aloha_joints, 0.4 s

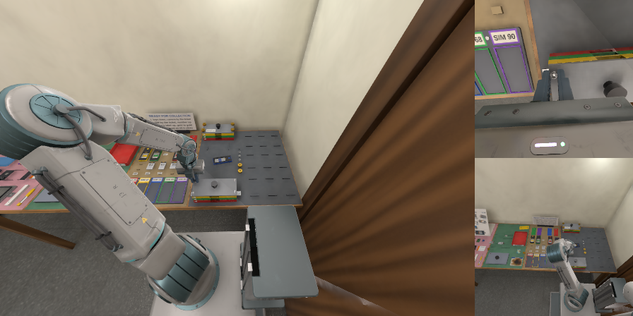R joints 32 32 -59 131 45 40 -34, 113 -364 82, 1 0 -100, -100 0 -1, 11. Torso joints 545. Base. Head -91 47. Camera -78 71 703, -1 -68 -74, -100 2 0
[0.564, 0.560, -1.027, 2.284, 0.786, 0.706, -0.598, 0.10, 0.545, 0.000, 0.000, 0.000, -1.591, 0.827]

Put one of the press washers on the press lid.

[0.576, 0.569, -1.013, 2.283, 0.796, 0.703, -0.606, 0.08, 0.545, 0.000, 0.000, 0.000, -1.590, 0.827]
